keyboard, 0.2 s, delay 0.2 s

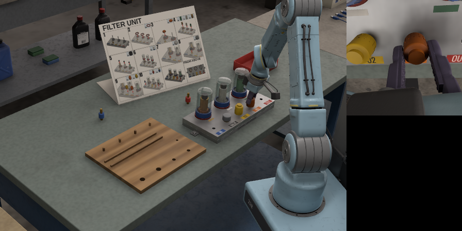R 314 1006 1660, -16 98 11, 55 -1 83, 28. Base. Camera 1918, 2 55 84, 100 -4 0

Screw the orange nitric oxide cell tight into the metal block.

> a2 w4 e24 x8
